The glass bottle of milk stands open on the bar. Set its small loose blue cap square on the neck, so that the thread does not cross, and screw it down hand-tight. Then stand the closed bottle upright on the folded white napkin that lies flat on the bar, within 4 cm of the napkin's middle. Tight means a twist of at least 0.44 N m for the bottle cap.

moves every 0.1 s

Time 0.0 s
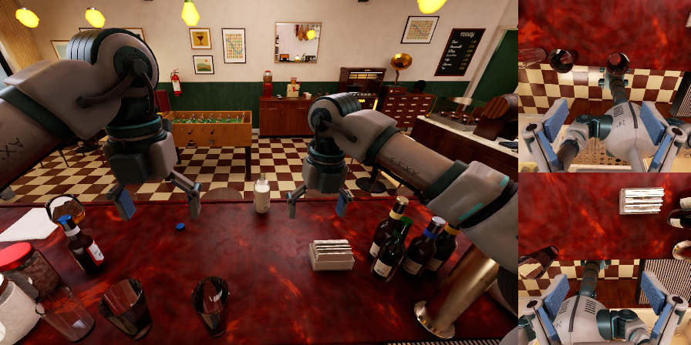C530 R530579337500600500600500505096e574552276 L460561317500600500600500505096e426545255

R500499498 L500499498
R500497498e503503507 L500497498e498500505
R500491498e511505516 L500492498e496496507
R500485499e514503522 L500485499e497489505
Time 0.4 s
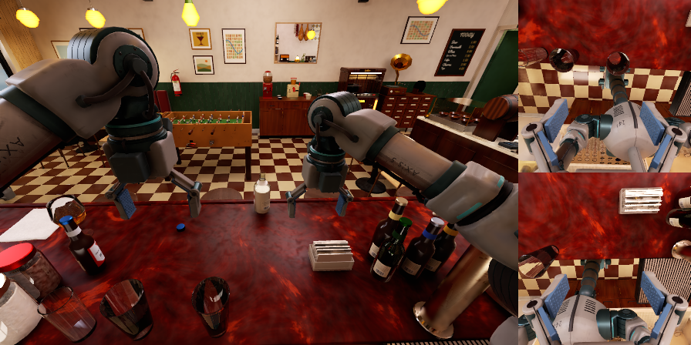C530 R530578337500600500600500505096e576554279 L460560317500600500600500504096e425546257

R500480499e512499522 L500479499e500482502
R500475498e508496521 L500475498e504479501
R500473498e503494519 L500473497e511476497
R500474498e500491514 L500474498e512477497
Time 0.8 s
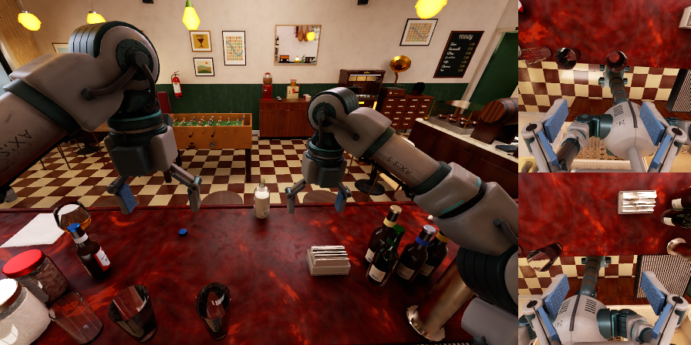C530 R530577339500600500600500505096e580562290 L460559319500600500600500505096e427547258

R500478499e500486508 L501477499e505479500
R500479499e500482503 L500479499e499480503
R499478499e498480501 L499478499e502479502
R499478499e498480501 L499478499e501480502
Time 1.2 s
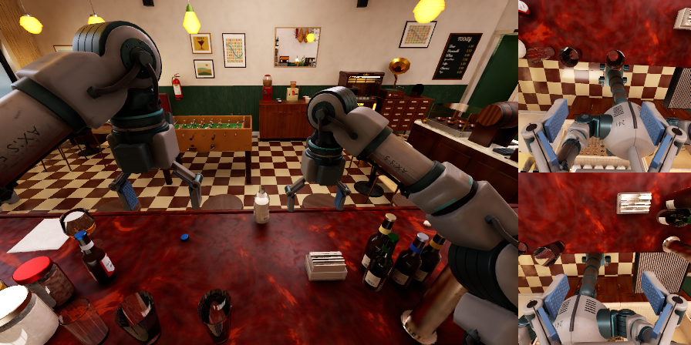C530 R530577341500600500600500505096e580562292 L460559320500600500600500504096e428545258

R499478498e498480501 L500478498e502480502
R500479498e499481501 L500479498e499481503
R500478499e499480501 L500479498e500480503
R500478499e499480501 L499479499e499481503
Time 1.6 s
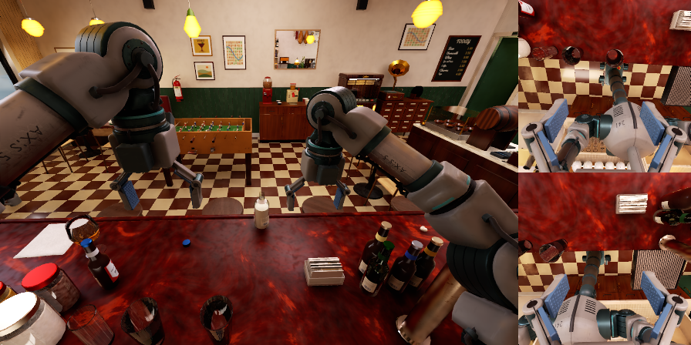C530 R530577342500600500600500505096e579564293 L460559321500600500600500505096e428546259

R499479498e499481501 L499479499e498481504
R499483498e502482502 L499482499e491483508
R500488499e502486502 L500488498e491487506
R500494499
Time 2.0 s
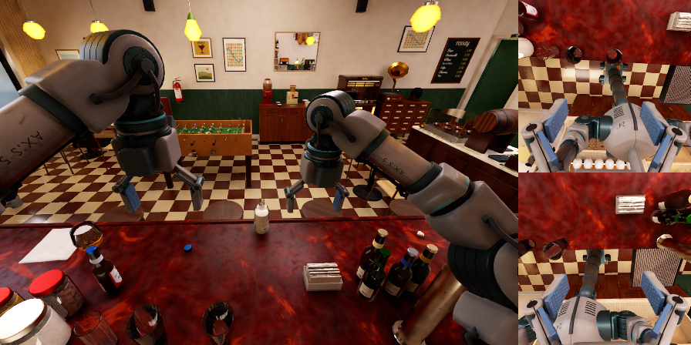C530 R530579342500600500600500505096e581563293 L460560321500600500600500505096e425546261

hold
hold
hold
hold
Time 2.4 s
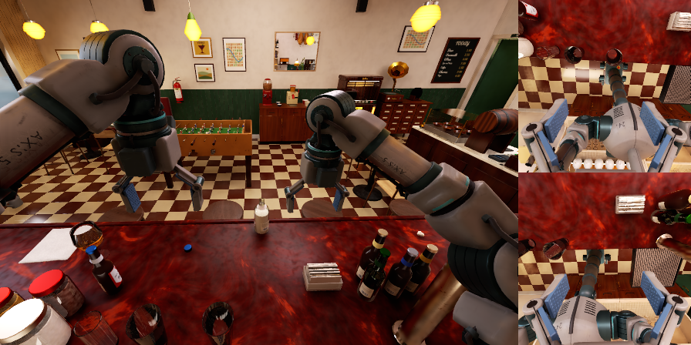C530 R530579342500600500600500505096e580563293 L460560321500600500600500504096e425546261

B501501500
B505508500
B514521499
B521532498
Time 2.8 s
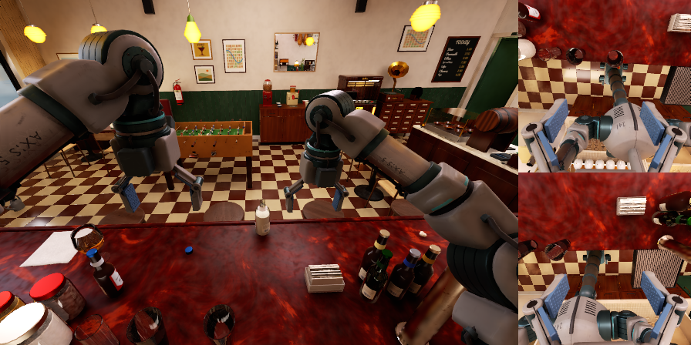C530 R528579342499600500600501505096e576563294 L458560321499600501600501504096e421546261

B524536498
B522533499
L488500499 B515523499
hold
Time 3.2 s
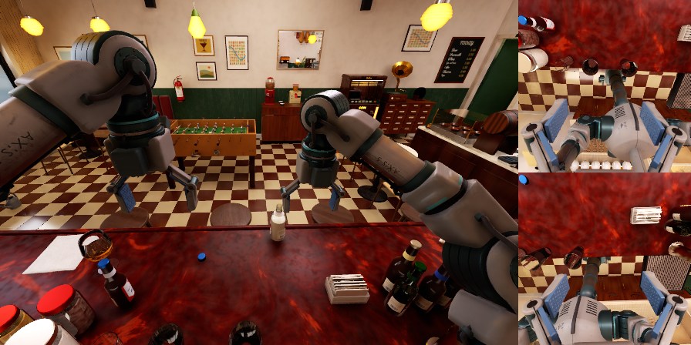C531 R529579341502600499600498505096e584562291 L459561321502600499600498505096e429546257

hold
hold
hold
hold
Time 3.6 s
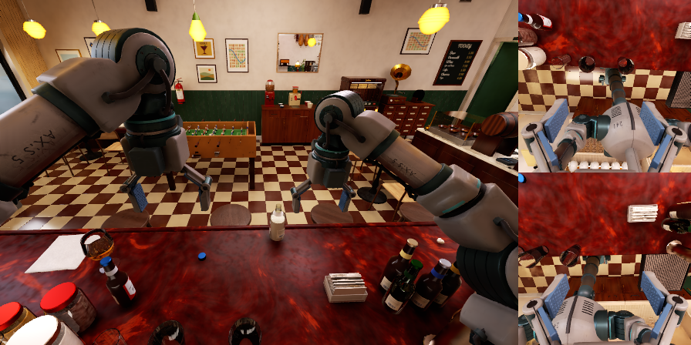C530 R534578342500600501600500505096e586563294 L464560321500600501600500504096e430546263

R496501505
hold
hold
hold
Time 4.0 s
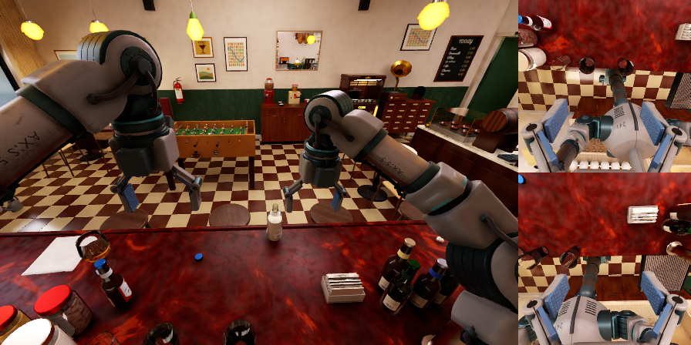C530 R529579342500600500600500505096e578563293 L458561321500600500600500505096e423546260

hold
R501506505503499500500e505501498 L499509506500495500500e497504511
R505516514507499501500e508500496 L500520518500489501494e488509520
R505523521510498502500e511503499 L497530527500485501500e481514526
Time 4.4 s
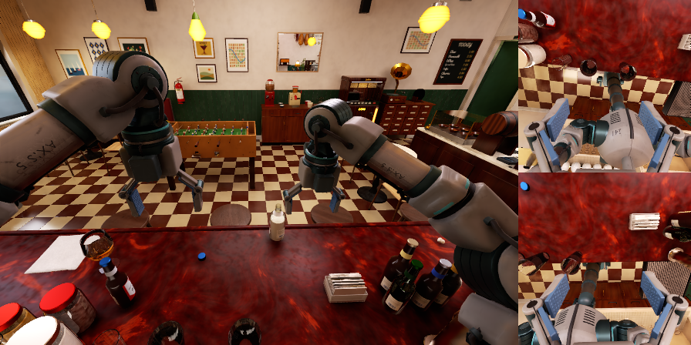C530 R530582345500600505600499506096e583562293 L459565325500600500599500513094e423548265

R504527525512497501500 L494535532500482500493e479518529
R501528525513497501500 L491537532500480500500e481520530
R498527524514497502500 L489537531500480500497e487517525
R497526523514498502500 L487537529501480500500e494513519
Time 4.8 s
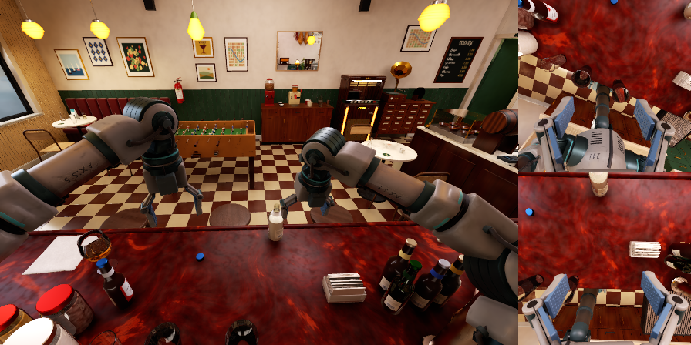C530 R529597357497597526599500511096e588566293 L453584341500600499590500544083e413556275

R497527522514498502500 L487536529501480500496e495514519
R497527522514497502500 L488536530501480500500
R497527524513497502500 L488537531501480500497
R498528525513497502500 L488538531501480500500e495522527
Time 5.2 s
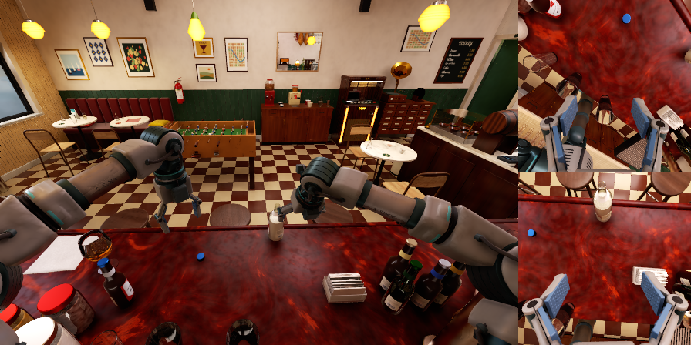C530 R528608367494590542599500514096e593571296 L448599353500600500574500567076e412561284

R499527524513497502500 L489537531501480500497e495525528
R498527524514497502500 L488537531501480500500e501523526
R498527524514498503500 L488537531501480500496e502526527
R498526523513498503500 L489537530501481500500e503528527
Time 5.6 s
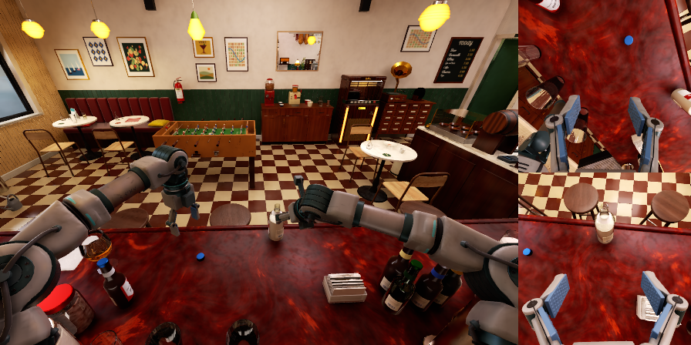C530 R527622380489579561598500518096e597577298 L443618369500600500547500588068e410572295

R498527523513497503500 L489537530501481500497e504530527
R499528524514497503500 L489537531501480500500e509530527
R499527524514497503500 L489537531501480501497e514530526
R498527523512497503500 L489537529501481501500e514534526
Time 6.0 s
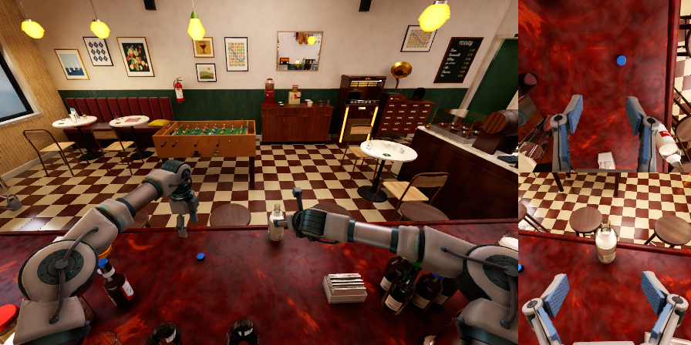C530 R526635391483565574597500523096e599584302 L438636384500600500518500598062e413585305

R498527522512498503500 L490537527501482500497e516536524
R497527521511498503500 L491538524501483500500
R497526520509498503500 L492538520501484501500
R498525519507499502500 L495538515501486501500
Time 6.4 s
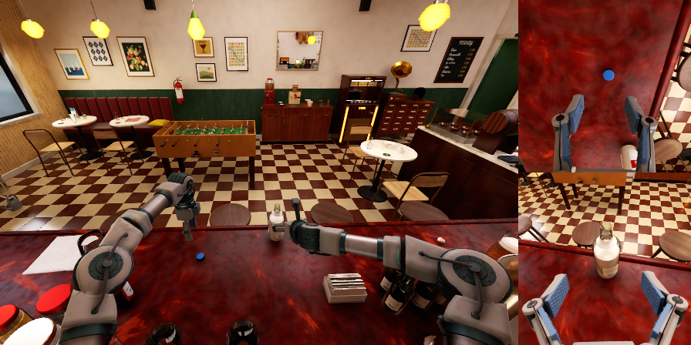C530 R525647401478553582597500526096e599595308 L434653394500600499492501600059e419599314

R497525518505500501500 L496539510501488500500
R496525517 L497540505501490500500
R495524516 L499538500501493500500
R496519512e487514511 L500532498501495500500
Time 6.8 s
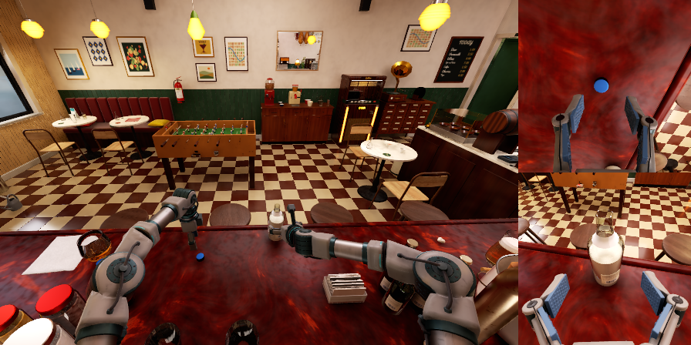C530 R523659408478550583597500526096e595605314 L433671397500600500479500598059e421609317

R497514508e489512509 L499524497501496500500
R498507504e493507506 L499512496e501514503
hold
hold
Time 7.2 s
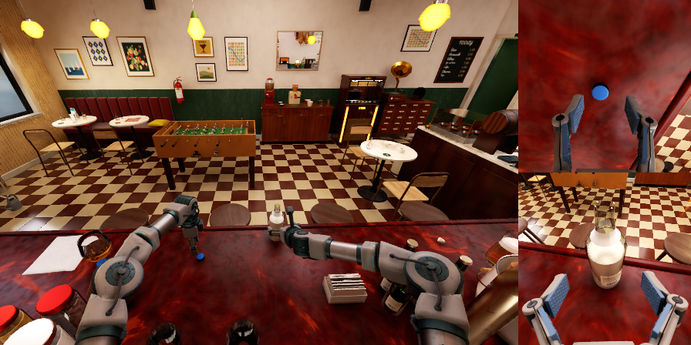C530 R523663411478550584597500526096e593608316 L433677397500600500476500597059e419613317

hold
hold
hold
R501498498 L500498497
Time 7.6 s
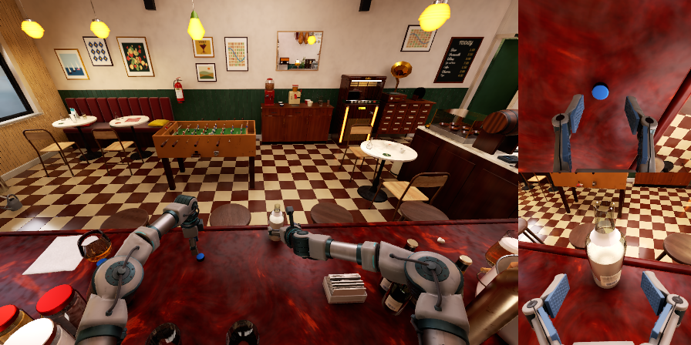C530 R523662411478550584597500526096e593608316 L433677397500600500476500597059e419613317

R501497497 L501497495
hold
R500497498 L500497496
hold
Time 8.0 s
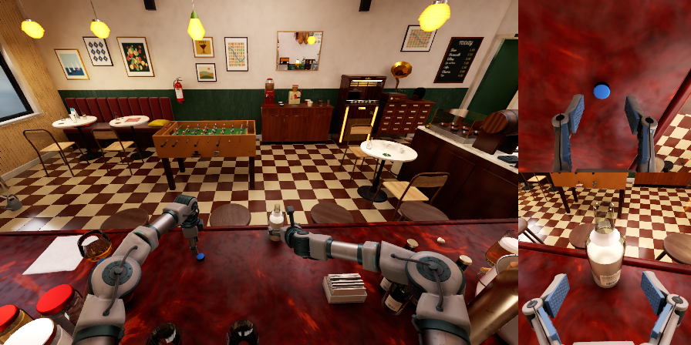C530 R523662410478550584597500526096e593607316 L433676397500600500476500597059e418612317

hold
R498505507500499500500 L502508497500500500497
R497511516 L504518496
R495515522 L505525496
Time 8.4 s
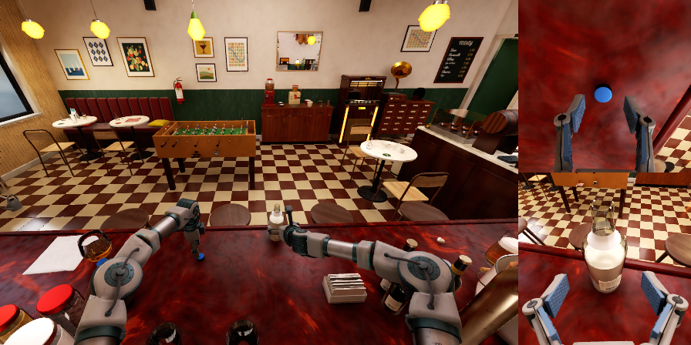C530 R522664415477550583596500527096e590610318 L434680396500600500476500597056e418614318

R494516525 L505528497
R494514523 L503525497500500500497
R494511520 L501518497
R495509515 L501512496500500500500
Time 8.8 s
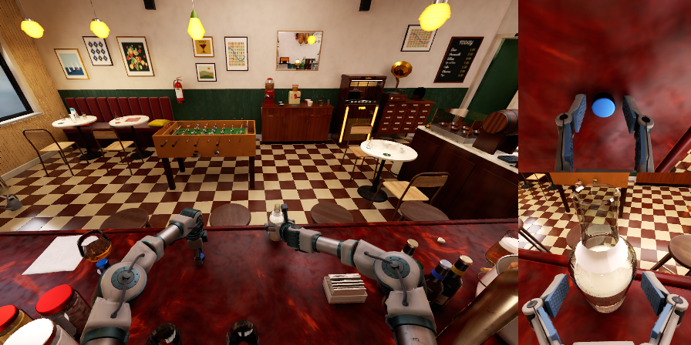C530 R519672426477550583596500527096e581615322 L436692396500600500476500597053e419620318

R496506511 L501508496
R498502505 L500503497
hold
hold
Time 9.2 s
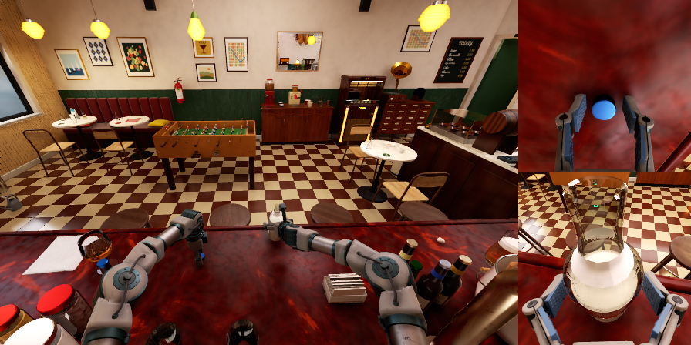C530 R519673429477550583596500527096e577618324 L436693396500600500476500597053e419621319

hold
hold
R500500499
hold
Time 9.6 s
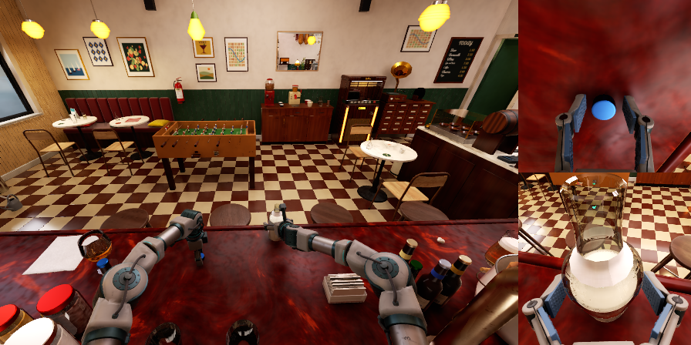C530 R519674429477550583596500527096e577618324 L436693396500600500476500597053e419621319

hold
hold
L502501497
R500499499500500500460 L502499497499500501490
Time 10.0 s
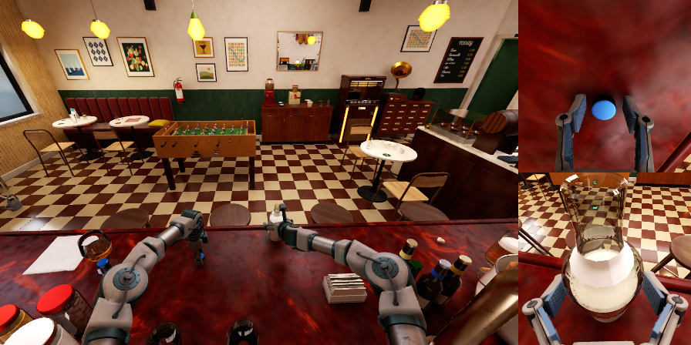C530 R519674429477550583596500527096e577618324 L436693396500600500476500597053e419621319

R500499499500500500460 L503498497499500500490
R501499498500500500460 L502498497500500500460
R501499498500500500460 L501500496500500500460
R500498497500500501460 L501500496499500500465
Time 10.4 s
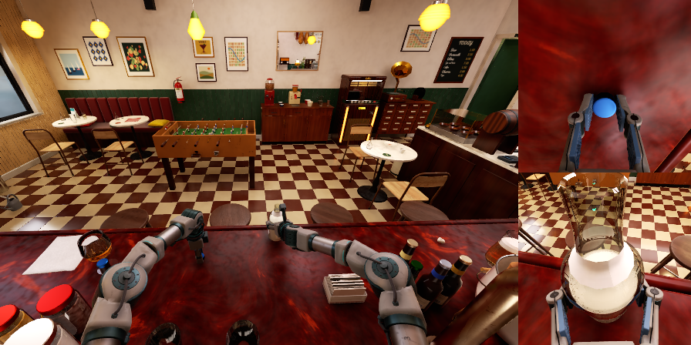C530 R519674429477550583596500527067e577618324 L436693396500600500475500597031e419620318

R500498498500500501490
R500497498500500500490 L501499496
R500492498500500500490 L501489496
R500486497 L501477496500499500500
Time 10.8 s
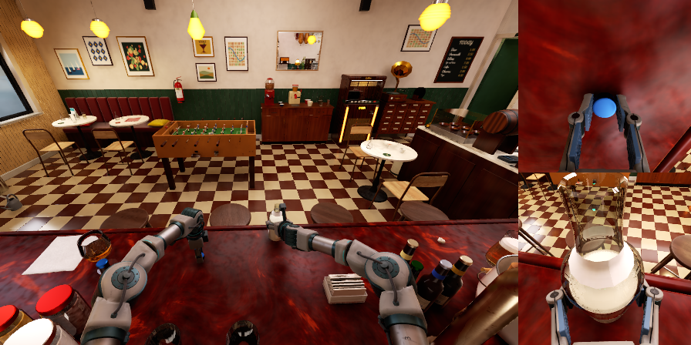C530 R519673429477550583596500527067e577618323 L436690395500600500475500597031e419620317

R498478492501499500500 L504463495500493500500
R495476484501498500500 L508453492500485500500
R492480475500497500500 L513448490500477500500
R487488469500495501500e508491496 L517447489500471500500e513473497
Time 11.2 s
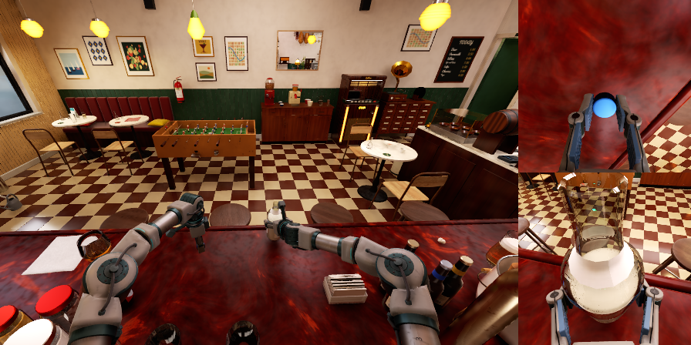C530 R516666421474550582595500530067e581612321 L441670393500600500450501587031e418609315

R485495467500495501500e508496497 L518449489500469501500
R485497467500495500500e508499497 L518449490500469501500
R485497466500494500500e508499497 L518449490500469500500
R485497466500494500500e506500498 L519450489500468500500
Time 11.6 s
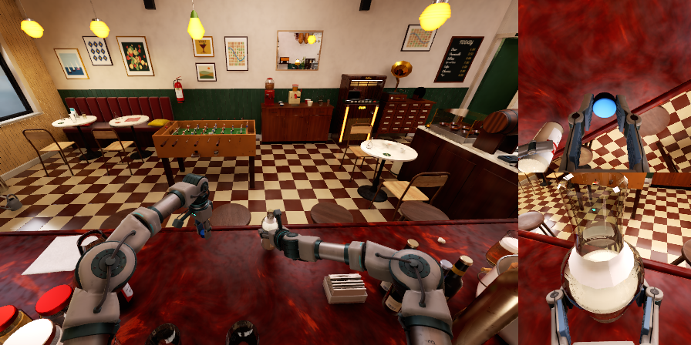C530 R509666408467550580593500538067e586610319 L449648390500600500416500554031e423596312

R484496466500495500500e504498498 L523452486500468500500
R484496466500495500500e502499499 L527455485500468500500
R484496466500494500500e503500499 L532461483500468500500
R484497466500494500500e503501499 L538468480500470500500
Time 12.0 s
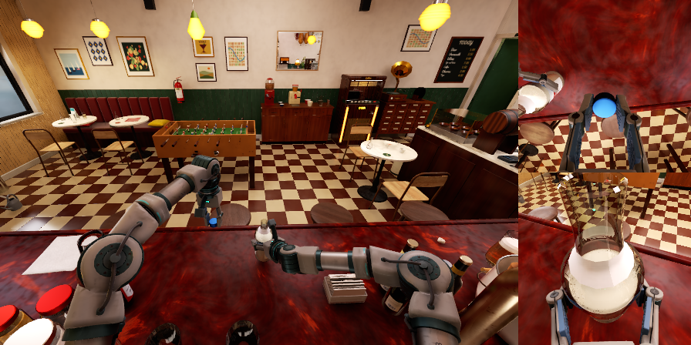C530 R502666394461550577589500545067e590609317 L462630384500600500400500508031e431586310

R484496466500495501500e500501500 L543478478500473500500
R485496466500495501500 L546486477500476500500
R484496467501494500500 L547491477500478500500
R484497468500494500500 L546494477500480500500
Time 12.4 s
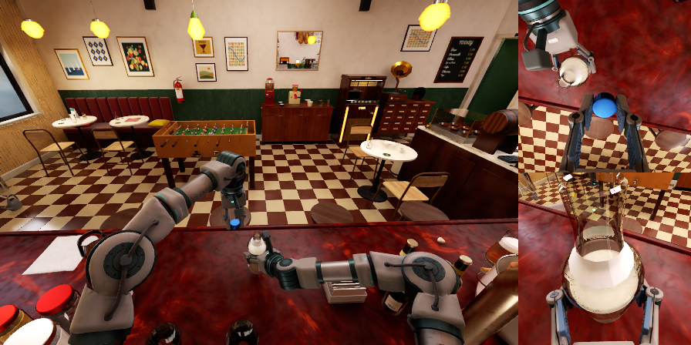C530 R495665380455550574585500552067e591609317 L482625375499600500404499472031e440579306

R486497472500496500500 L539497480500483500500
R490496478500497500500 L529497484501487499500
R494497487 L515498491500493499500
R496497495500499500500 L503498496
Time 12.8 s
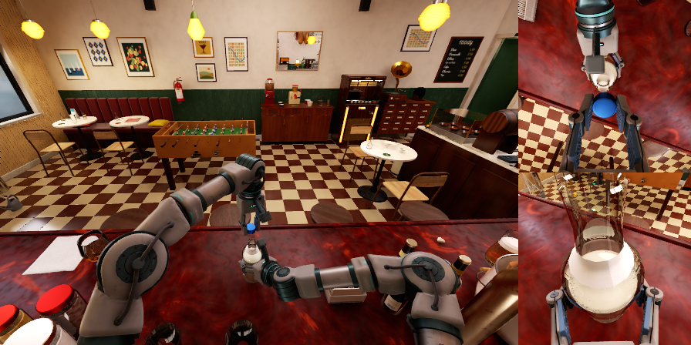C530 R492665373452550572583500555067e590610318 L493624371500600500410500457031e446577305

hold
hold
hold
hold
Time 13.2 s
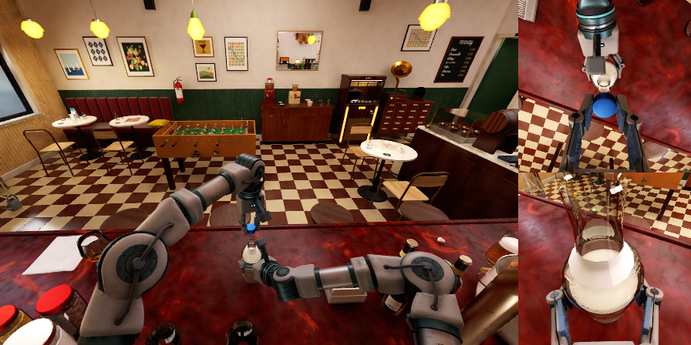C530 R491665373452550572583500556067e590610317 L493624371500600499410500457031e446577304

R499496496 L498498496
L497498497
R499496497
R499496498
